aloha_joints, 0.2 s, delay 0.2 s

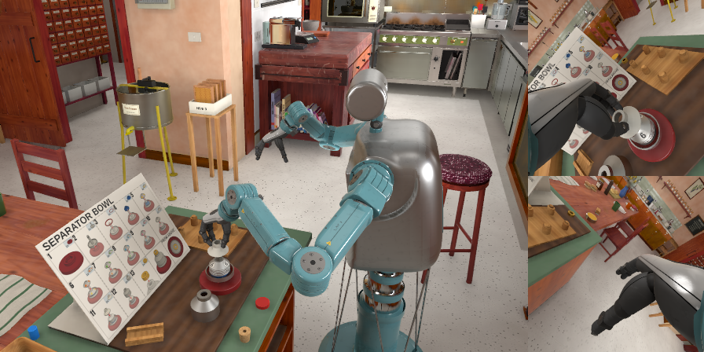R joints 63 43 -34 128 47 -109 52, 486 -220 1011, 0 0 -100, 100 0 0, 96, tips 15 -12 123, 21 106 124, 4 106 125. L joints 46 64 -26 118 62 -77 24, 505 320 959, 1 -1 -100, -97 24 -1, 23, tips 15 -27 124, 22 -64 125, 4 -65 125. Torso joints 261. Base. Camera 54 1303 1697, 26 -86 -44, -96 -29 -1
[0.807, 1.116, -0.456, 2.059, 1.079, -1.338, 0.426, 0.24, 0.015, -0.027, 0.124, 0.022, -0.064, 0.125, 0.004, -0.065, 0.125, 1.092, 0.751, -0.601, 2.235, 0.828, -1.897, 0.907, 1.00, 0.015, -0.012, 0.123, 0.021, 0.106, 0.124, 0.004, 0.106, 0.125, 0.261, 0.000, 0.000, 0.000]

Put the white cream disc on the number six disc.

[0.802, 1.112, -0.464, 2.060, 1.064, -1.337, 0.426, 0.08, 0.016, -0.036, 0.122, 0.021, -0.060, 0.124, 0.004, -0.062, 0.124, 1.093, 0.750, -0.602, 2.234, 0.827, -1.897, 0.907, 1.00, 0.015, -0.012, 0.123, 0.021, 0.106, 0.124, 0.004, 0.106, 0.125, 0.261, 0.000, 0.000, 0.000]
